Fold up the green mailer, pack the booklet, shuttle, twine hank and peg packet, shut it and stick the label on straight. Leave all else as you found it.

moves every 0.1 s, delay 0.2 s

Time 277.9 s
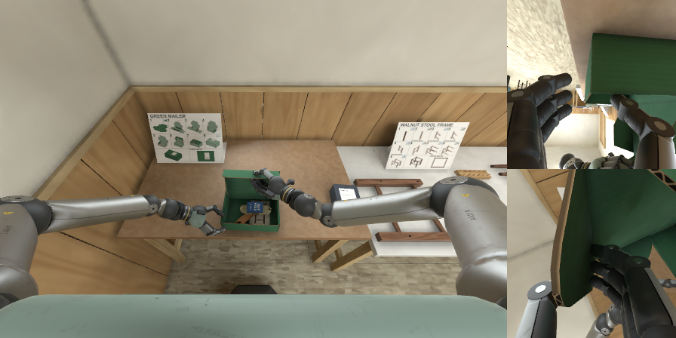C552 R504650359431520570499596472000t500488645i523506646m500504646r477503645e610590296 L465693327578563503499496600049t500534645i523467646m500467646r477467647e380587284 E500552

R500513501520500499500
R500513502520500499500
R500512502518500499500
R500508501511501500500
hold
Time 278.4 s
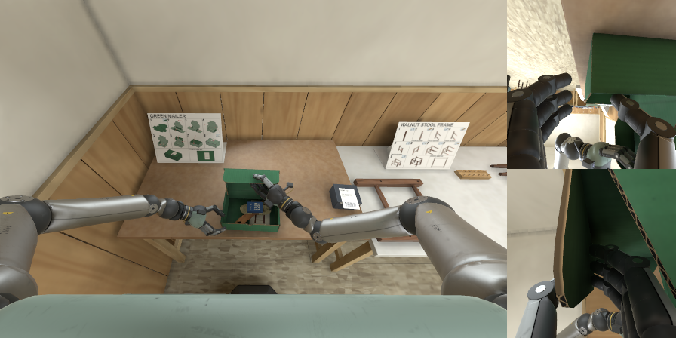C552 R504655359431495572500600507000t500489645i523505646m500504646r477504646e599605293 L465693327578563503499496600049t500534645i523467646m500467646r477467647e380587284 E500552

R500502499501500499500
Lt500506501
hold
R500501500499500500500t500514494i500493497m500495498
R500498499492500500500t500505498i500497499m500498499r500499500 Lt500506502
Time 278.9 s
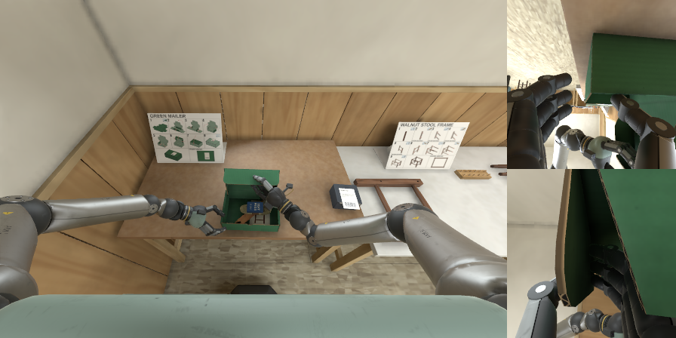C552 R504656359431490572500599514000t500489645i523505646m500504646r477504646e598607292 L465693327578563503499496600049t500534645i523467646m500467646r477467647e380587284 E500552

R499495498485500500500t500499500i500501500m500501500r500501500
R498493497482500500500e518475509
R498492497482500500500i500501500m500501500r500501500
R497492498482500500500t500500499i500502500m500502500r500502500
R498492498482500500500t500498499i500504500m500504500r500504500 Lt500507501
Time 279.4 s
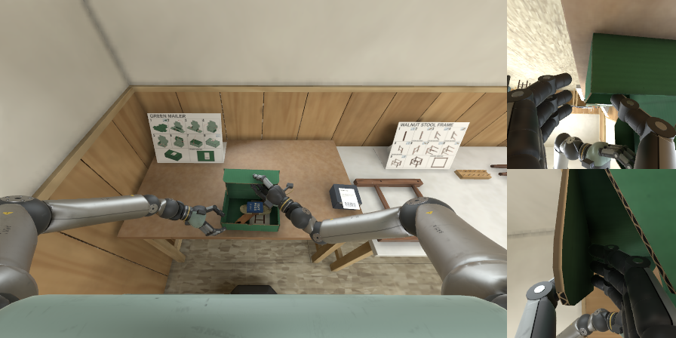C552 R504653358431505573500600493002t500486645i523506646m500505646r477505646e605597295 L464693327578563503499496600049t500534645i523467646m500467646r477467647e380587284 E500552

R498489496482500500500t500494499i500509500m500509500r500509500
R499486494482501500500t500490499i500512500m500512500r500513500
R499485492482502499500t500486500i500513501m500514501r500514501
R499484492482502499500t500486500i500513501m500514501r500514501
R498482493482503498500t500488500i500512500m500513500r500513500e509469506
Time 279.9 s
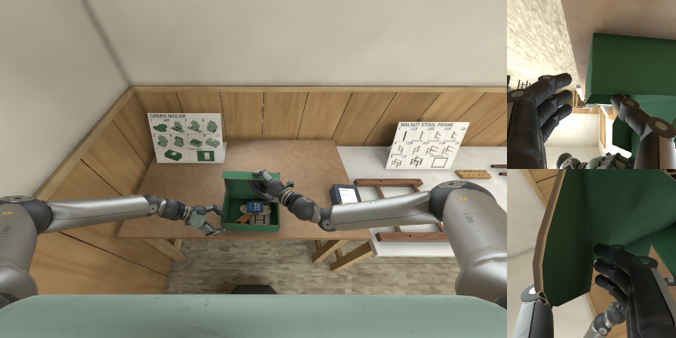C552 R503648355433529568499592460019t500479644i523516646m500515646r477515646e614584296 L465693327578563503499496600049t500535645i523467646m500467646r477467647e380587284 E500552

R498482493483505496500t500491500i500512500m500511500r500512500e505468509
R498480493484506494500t500495500
R498479494484507493500t500499500m500504500
R496480497485507493500
R492482502484506493500 Lt500506502
